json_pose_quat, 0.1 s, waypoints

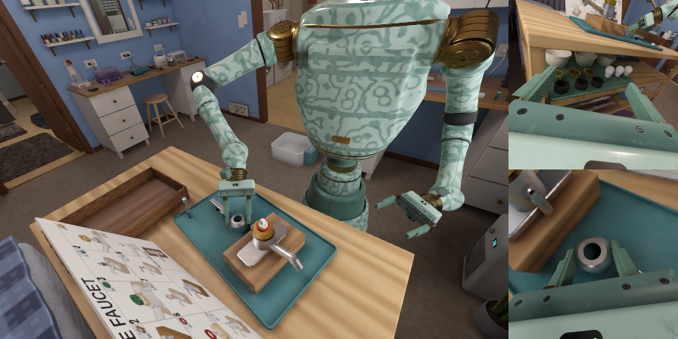R 514 -207 29, 66 35 -67, 47 -88 0, 53. L 270 210 -26, 74 -67 -7, -67 -74 6, 110. Base. Camera 867 89 567, -67 -42 -61, -47 88 -8
{"right": {"position": [0.514, -0.207, 0.029], "rotation": [0.099, -0.886, -0.222, -0.395], "gripper": 0.053}, "left": {"position": [0.270, 0.210, -0.026], "rotation": [0.263, 0.690, -0.243, 0.629], "gripper": 0.110}, "base": [0.000, 0.000, 0.000]}

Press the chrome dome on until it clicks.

{"right": {"position": [0.515, -0.207, 0.044], "rotation": [0.099, -0.883, -0.226, -0.399], "gripper": 0.048}, "base": [0.000, 0.000, 0.001]}
